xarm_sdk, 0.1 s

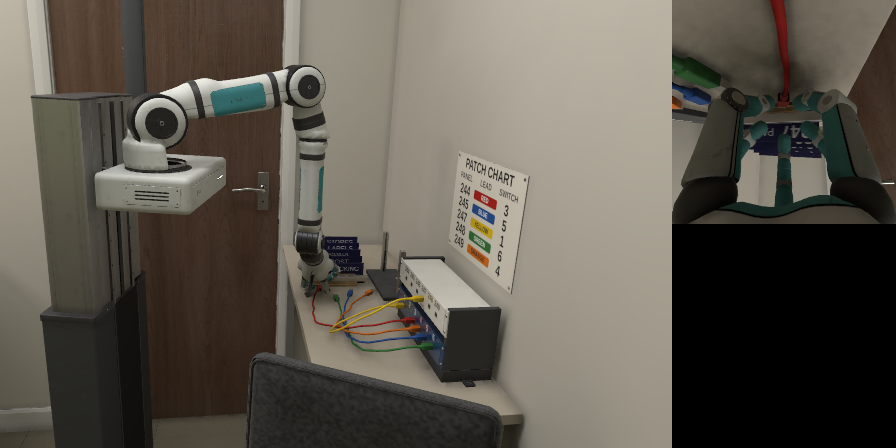R 420 365 39, 9 69 -71, -50 65 57, 46, tips 0 -31 147, 29 -10 147, 18 25 147, -18 25 147, -29 -10 146. Base. Camera 500 -1167 651, -2 96 -27, 100 4 5
arm.set_servo_cartesian([420.1, 364.7, 38.6, 141.5, 24.3, -160.3])
arm.set_gripper_position(248)
arm.move_thumb(0.0, -31.1, 146.8)
arm.move_index(29.3, -9.5, 146.6)
arm.move_middle(17.9, 25.1, 146.8)
arm.move_ring(-18.0, 25.4, 146.6)
arm.move_little(-28.8, -9.6, 146.2)
base.move(0.0, 0.0, 0.0)

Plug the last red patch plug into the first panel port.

arm.set_servo_cartesian([420.5, 369.6, 30.4, 141.2, 24.5, -160.4])
arm.set_gripper_position(209)
arm.move_thumb(0.0, -26.1, 146.8)
arm.move_index(24.3, -7.5, 146.6)
arm.move_middle(14.9, 21.1, 146.8)
arm.move_ring(-15.0, 21.4, 146.6)
arm.move_little(-24.8, -8.6, 146.2)
base.move(0.2, -0.1, 0.0)
